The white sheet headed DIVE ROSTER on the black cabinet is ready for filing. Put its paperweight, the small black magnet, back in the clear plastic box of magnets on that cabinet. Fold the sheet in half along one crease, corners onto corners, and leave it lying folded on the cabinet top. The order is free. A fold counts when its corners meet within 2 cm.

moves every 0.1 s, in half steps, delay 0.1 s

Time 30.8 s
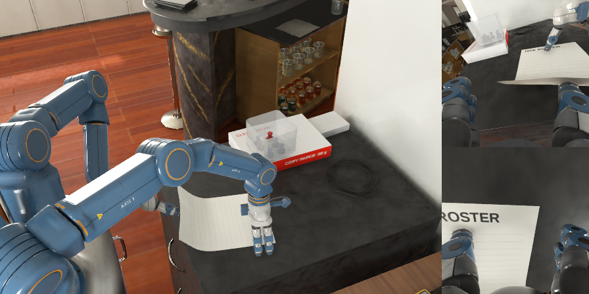C539 R516747469501600494513494401115t500428616i515571617m484570617e463651434 L453735497588531535530518407115t500572615i515429617m485430617e395664533

L525488503497500505500
L533484505495500511500
L537480506491500516500
L537482506490500518500
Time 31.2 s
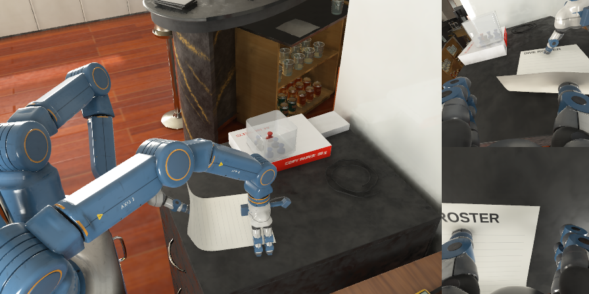C539 R516747469501600494513494401115t500428616i515571617m484570617e463651434 L459732498587537534529517406115t500572615i515429617m485430617e399659533

L535486505490500518500
L529488503491500516500
L518492502
hold
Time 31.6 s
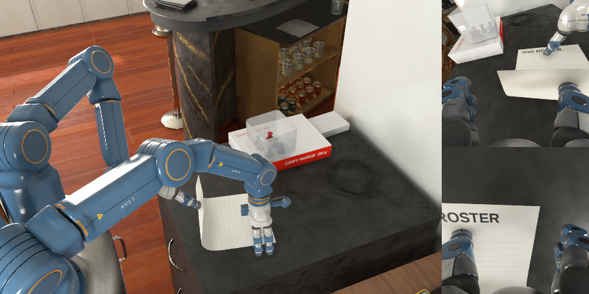C539 R516747469501600494513494401115t500428616i515571617m484570617e463651434 L466729499581549531527514405115t500572615i515429617m485430617e403646532

hold
hold
hold
L507500500498500503500
L518498502497500508500
